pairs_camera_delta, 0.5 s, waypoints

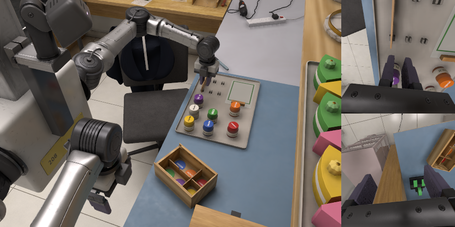R -131 170 645, 3 70 71, 34 -67 66, 94. L 156 -145 1250, 3 71 71, 91 27 -31, 18. Camera 877, -3 -70 -71

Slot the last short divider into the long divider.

R: position x=+1 y=+0 z=+0 | L: position x=+14 y=-59 z=+66 rotation rx=-0.1 ry=-3.0 rz=-3.4
